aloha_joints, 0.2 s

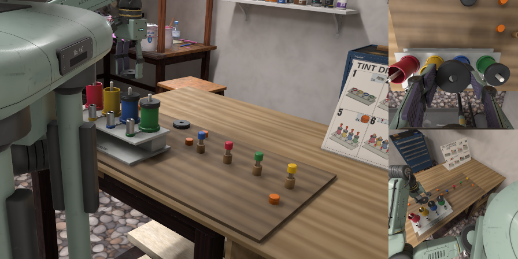R joints -39 114 57 99 -122 -115 -40, 609 -118 218, 0 -1 -100, -57 -82 1, 56. Torso joints 597. Base. Camera -534 -393 498, 93 6 -36, 9 -99 6
[-0.685, 1.985, 0.997, 1.730, -2.128, -2.005, -0.693, 0.47, 0.597, 0.000, 0.000, 0.000]

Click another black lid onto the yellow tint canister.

[-0.798, 1.971, 0.996, 1.747, -2.120, -2.010, -0.591, 0.39, 0.598, 0.000, 0.000, 0.000]
